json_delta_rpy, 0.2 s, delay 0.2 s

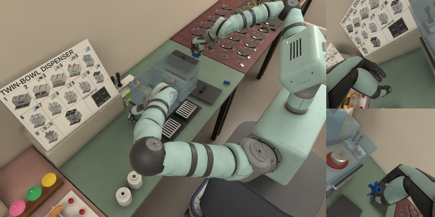R 531 -196 1079, 0 -1 -100, 100 8 0, 5, tips 13 27 104, 13 50 105, 6 37 53. L 482 260 1042, 0 1 -100, -82 -57 0, 20, tips 13 -23 104, 18 -56 106, 3 -55 105. Base. Camera 65 618 1807, 40 -48 -78, -76 -64 1

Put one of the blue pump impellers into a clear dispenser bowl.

{"right": {"position": {"x": 11.6, "y": 38.4, "z": 11.2}, "rotation": {"roll": 0.0, "pitch": 0.1, "yaw": -0.6}, "grip": 0.00}, "left": {"position": {"x": 0.1, "y": 0.4, "z": -0.1}}}
